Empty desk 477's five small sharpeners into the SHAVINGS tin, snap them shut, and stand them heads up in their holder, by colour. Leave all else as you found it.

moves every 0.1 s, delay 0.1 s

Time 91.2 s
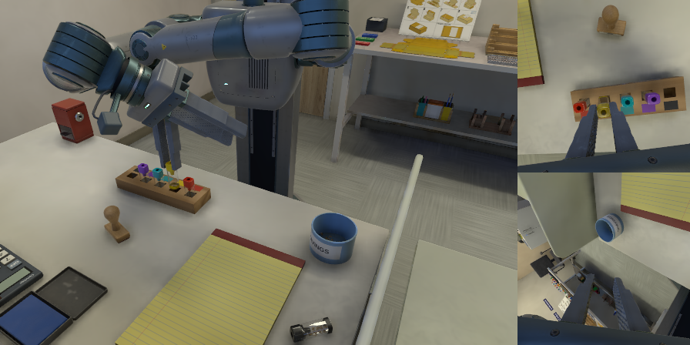C533 R491571388578558523440561552034e401556445 L448611425504599488410509543022e526529410

L500504501
L500502501
L500501502
L499500503
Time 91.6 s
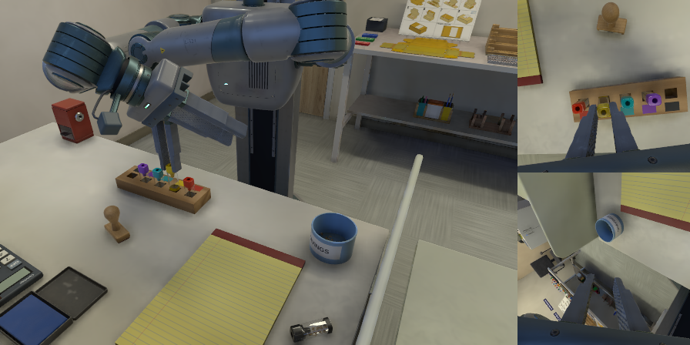C533 R491571388578558523440561552034e401556445 L448612425505599489410509543022e525530409

L499500504501500500500
hold
L500501502502500501500
L501502500503500501500
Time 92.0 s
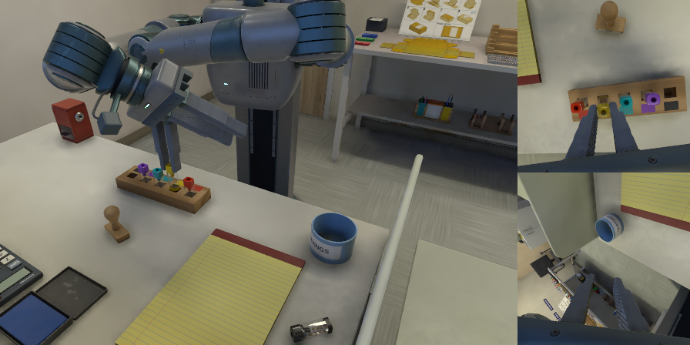C533 R491571388578558523440561552034e401556445 L448613426505599489410509543022e525530409

L501504499505500502500
hold
hold
hold
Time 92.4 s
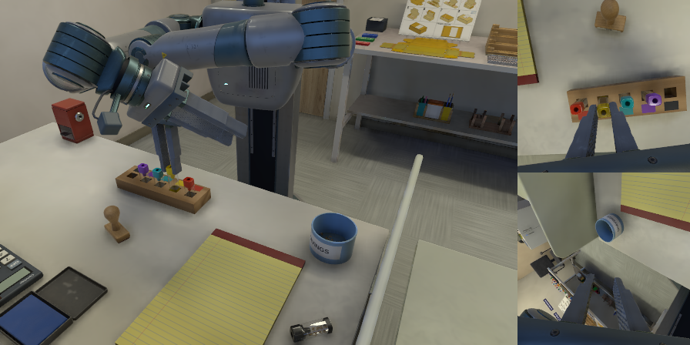C533 R491571388578558523440561552034e401556445 L448614425503600493410506544022e527532408

L500500501
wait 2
R495489502498499498500 L501503499503500501500
R490477503496497497500 L501506498506500502500
R481458504492496494500 L502509497507500503500
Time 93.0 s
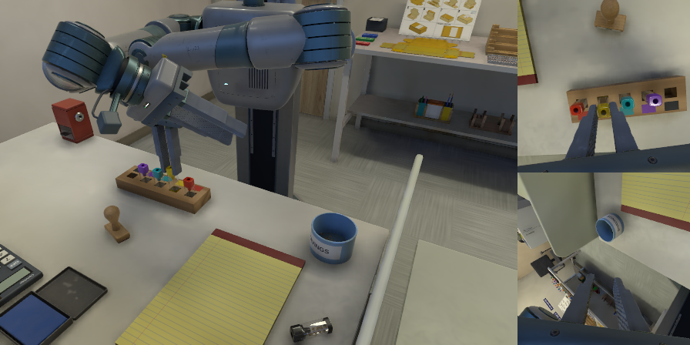C533 R490569388579557523440562550034e401556446 L448614425503600495410505544022e528534408

R476444505490494492500 L502510498506500503500
R472434507488493491500 L501508499
R471428511487493490500e490472507 L500506500
R472426515486492489500e489472509
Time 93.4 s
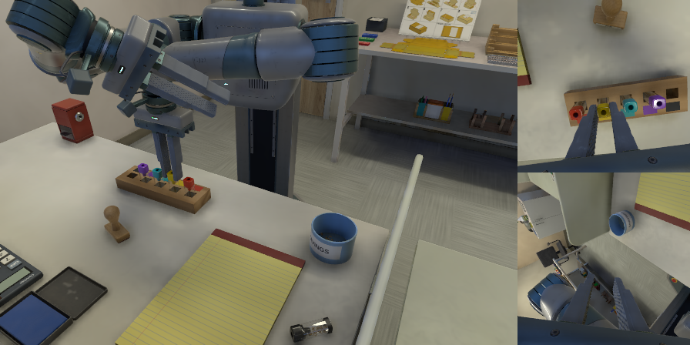C533 R482551389582553522443572539034e397549447 L449617424500600501410500544022e530537406

R475425519486492489500e489472510 L500502500500500500513
R481425525485492488500e489474508
R488427532485492488500e487477509 L501498500
R498432541485493488500 L502489499500501499500
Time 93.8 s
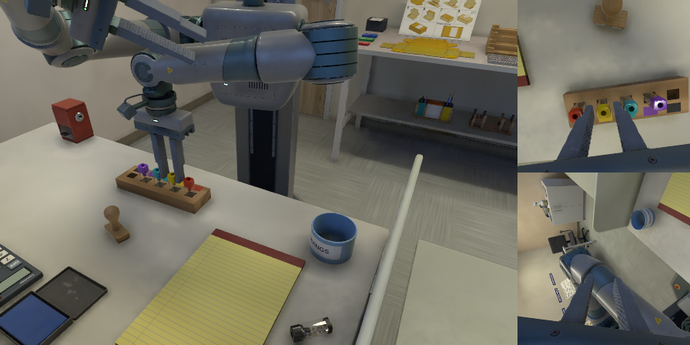C533 R475529396586546521450584522034e393541451 L448618424500600501410500544035e530538406

R509441549486493489500 L506480495500502498500
R523456555487495490500 L516476480500506495500
R536473558490497492500 L528478464500511491500e510488501
R546496553494499495500 L537483450500515488500
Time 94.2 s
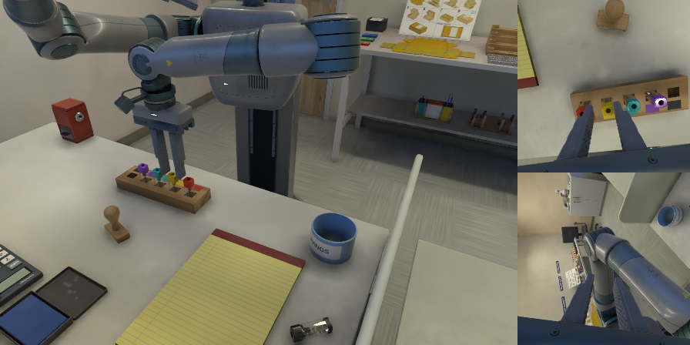C533 R480513411590540520458591507034e386540454 L452612419505600501412504548035e532535406

R552517545498502498500 L543487442501517487500
R552537531502504502500e494521500 L546491439502518487500
R549552517505507504500e499520497 L547494438503518488508
R543562502507508507500e502519496 L547497439503518489500
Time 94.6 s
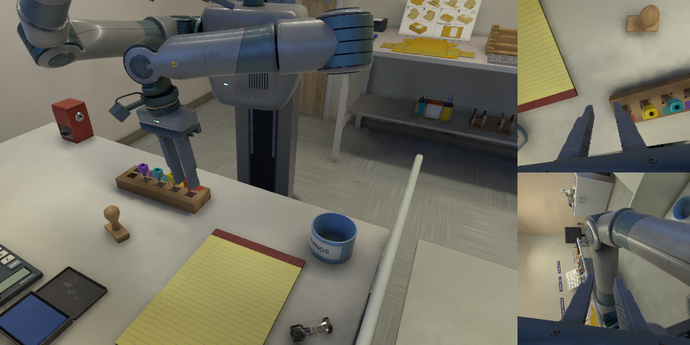C533 R495521422590540516458591508034e384545455 L465609401518598501424513564043e537534406

R536569489509509508500 L547500439504517491500
R528571478510510510500 L548503440504517492500
R521571470511510511500 L548504440505516493500
R513569462511510511500 L549505440505516494500e513510497
